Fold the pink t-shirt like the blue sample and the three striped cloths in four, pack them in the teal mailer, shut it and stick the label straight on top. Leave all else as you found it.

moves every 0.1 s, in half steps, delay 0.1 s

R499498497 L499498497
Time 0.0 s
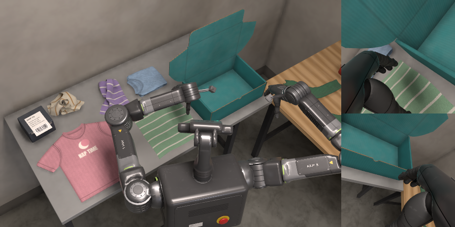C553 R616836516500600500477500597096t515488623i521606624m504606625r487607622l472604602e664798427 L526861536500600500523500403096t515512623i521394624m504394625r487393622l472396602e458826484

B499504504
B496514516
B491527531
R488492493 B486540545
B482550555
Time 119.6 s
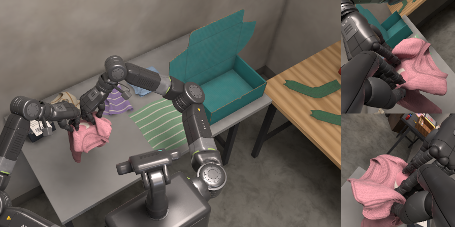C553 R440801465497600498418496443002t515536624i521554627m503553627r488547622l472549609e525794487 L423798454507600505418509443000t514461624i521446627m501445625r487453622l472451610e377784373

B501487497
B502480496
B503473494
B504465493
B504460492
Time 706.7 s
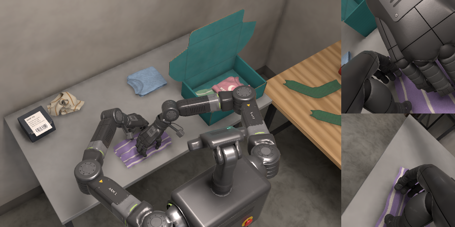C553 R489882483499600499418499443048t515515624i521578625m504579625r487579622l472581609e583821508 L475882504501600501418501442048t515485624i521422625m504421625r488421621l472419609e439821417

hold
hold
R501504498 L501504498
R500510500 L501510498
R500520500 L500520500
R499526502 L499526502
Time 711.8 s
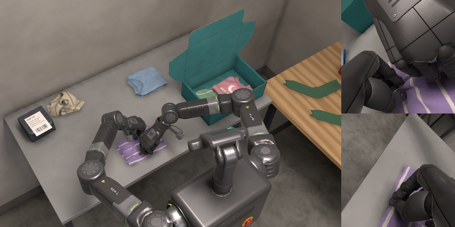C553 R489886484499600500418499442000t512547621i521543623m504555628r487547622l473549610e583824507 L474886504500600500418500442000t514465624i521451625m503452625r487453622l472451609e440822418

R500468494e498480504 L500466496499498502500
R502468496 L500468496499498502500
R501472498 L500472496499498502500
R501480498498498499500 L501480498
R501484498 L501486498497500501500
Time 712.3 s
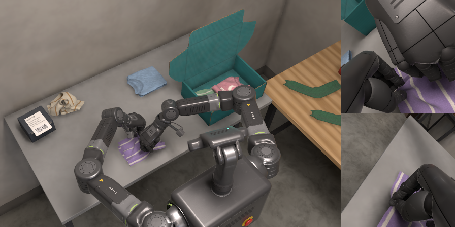C553 R489879484499600499419499441000t511547621i521543623m503555628r487547622l473549610e583820508 L474879504499600500419499441000t514465624i521451625m503452625r487453622l472451609e439818417

L501492498
hold
hold
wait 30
R501494498 L501492498
R501488498 L501488498
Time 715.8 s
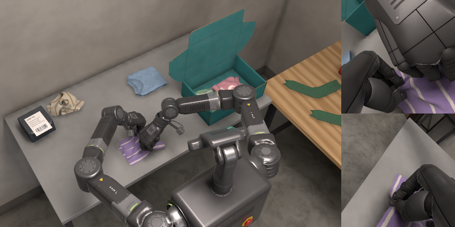C553 R489878484499600499419499441000t511547621i521543623m503555628r487547622l473549610e583820508 L474879504499600499419498441000t514465624i521451625m503452625r487453622l472451609e439817418

R501480498499500502500 L499478497
R502472496 L500472496499498502500
R502462494498498504500 L500462494498498504500
R502456494498496504500 L501456492498496504500e493466497
R501452492496494505500 L498450488496496505500
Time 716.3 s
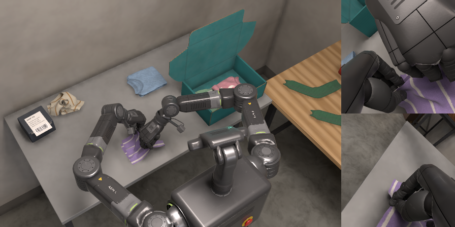C553 R489872483497600498420497440000t511547621i521543623m503555628r487547622l473549610e585818509 L474873503497600498420497440000t514465624i521451625m503452625r487453622l472451609e438813417

R502450490496494505500 L497450486495494507500
R503454488495494507500 L498454484495494507500
R502456486494492509500e506486502 L499456482495492507500
R501458481492490510500e504490502 L496458477493492508500
R500458478490490509500e506500500 L494460472489490511500
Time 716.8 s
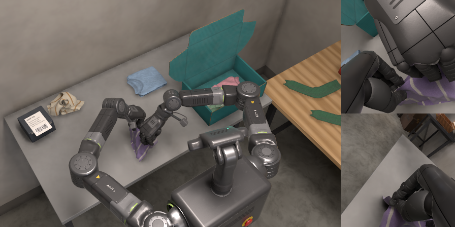C553 R489862481492599494424490436000t511547621i521543623m503555628r487547622l473549610e586815509 L473862500492600494424490436000t514465624i521451625m503452625r487453622l472451609e436804415

R501464477489490511500e503510499 L491462468489488511500
R500470474489488511500 L492466467488486513500
R500474474489488511500 L491472468489488511500
R498480478490490509500 L492480471490490509500
R500486485493494506500 L496486479493494506500
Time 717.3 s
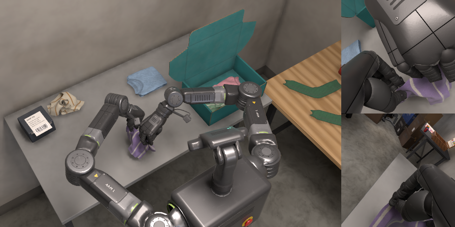C553 R489853474484597483432477430000t511547621i521543623m503555628r487547622l473549610e587817509 L470854492484597483432477430000t514465624i521451625m503452625r487453622l472451609e434795412

R500490489497496503500 L499490487496496505500
L499494493
R500498496
hold
hold
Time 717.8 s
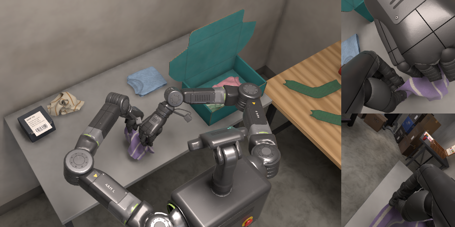C553 R488852473483597481434475429000t511548621i521543623m503555628r487547622l473549610e587818509 L470852490482597481434474429000t514465624i521451625m503452625r487453622l472451609e434794412

hold
hold
hold
hold
hold
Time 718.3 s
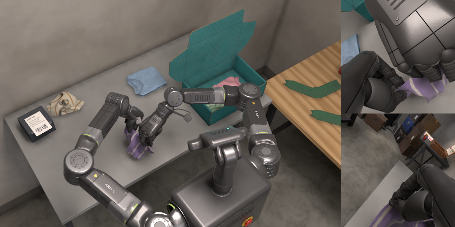C553 R488853473483597481434475429000t511548621i521543623m503555628r487547622l473549610e587818509 L470852490482597481434474429000t514465624i521451625m503452625r487453622l472451609e434794412

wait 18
B501494498
B503485494
R506498502499500502500 L506498502 B506474489
B508463485
B509453481
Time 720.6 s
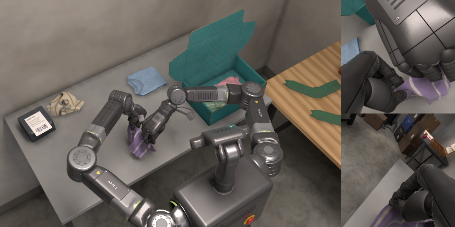C553 R497852482482597482432475431000t511548621i521543623m503555628r487547622l473549610e598818515 L479852500482597482432475431000t514465624i521451625m503452625r487453622l472451609e442794423

B510447478
B512442476
B512439475
B512438475
B512439475
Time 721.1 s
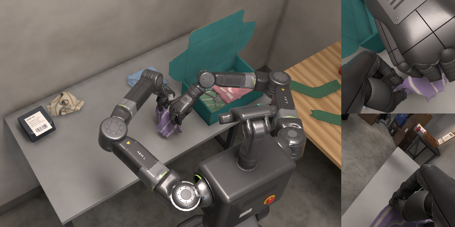C553 R525853506481597483427474437000t511548621i521543623m503555628r487547622l473549610e630818533 L508852525480597483427474437000t514465624i521451625m503452625r487453622l472451609e467794454

B512442476
B510448478
B509455481
B507464486
B506474490
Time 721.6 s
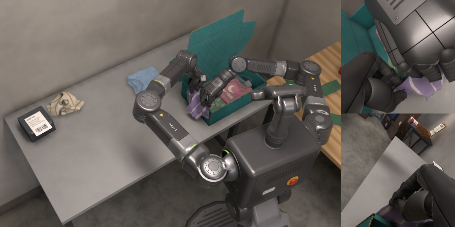C553 R555853528479596485422474443000t511548621i521543623m503555628r487547622l473549610e660818545 L540852549479596485422474443000t514465624i521451625m503452625r487453622l472451609e491793479

B503485494
hold
hold
hold
hold
